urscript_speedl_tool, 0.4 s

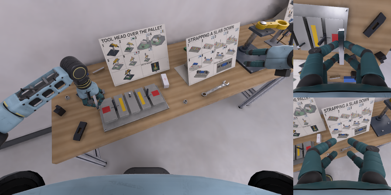R 389 317 376, -7 64 76, 100 0 9, 24, tips 19 -20 131, 19 20 131, -19 20 131, -19 -20 131. L -251 546 326, 0 100 -1, -91 0 -42, 5, tips 19 9 130, 19 -12 130, -19 -12 130, -19 10 130. Base. Head 0 57. Camera 1504, 0 84 54, 100 0 0

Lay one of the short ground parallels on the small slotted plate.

speedl(in_tool([-0.001, 0.002, 0.000, 0.00, 0.00, 0.00]), a=5) # right
rq_move(201) # right
set_thumb([0.000, 0.000, 0.000]) # right
set_index([0.000, 0.000, 0.000]) # right
set_middle([0.000, 0.000, 0.000]) # right
set_ring([0.000, 0.000, 0.000]) # right
speedl(in_tool([-0.017, -0.205, 0.033, 0.01, 0.01, 0.12]), a=5) # left
rq_move(255) # left
set_thumb([0.000, 0.000, 0.000]) # left
set_index([0.000, 0.000, 0.000]) # left
set_middle([0.000, 0.000, 0.000]) # left
set_ring([0.000, 0.000, 0.000]) # left
set_base([0.000, 0.000, 0.000])
set_head([0.00, 0.00])
